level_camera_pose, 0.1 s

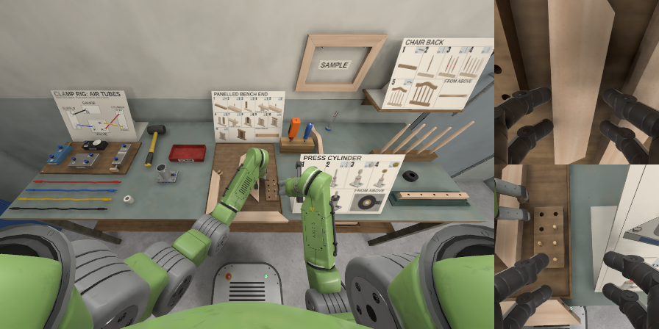R 181 621 321, 0 91 41, 100 0 -1, 53, tips 19 -34 146, 18 35 147, -18 35 147, -18 -34 146. L 37 740 451, 0 97 26, -100 0 1, 49, tips 19 33 147, 18 -32 147, -18 -32 146, -18 32 147. Base. Head 0 54. Camera 779, 0 81 59, 100 0 0
R545655330500591541600500499053t500500500i500500500m500500500r500500500 L509685363500597526400500501049t500500500i500500500m500500500r500500500 B500500500 E500500

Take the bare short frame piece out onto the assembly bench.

Rm500501500 L510688363501597526400499505049i500501500r500501499
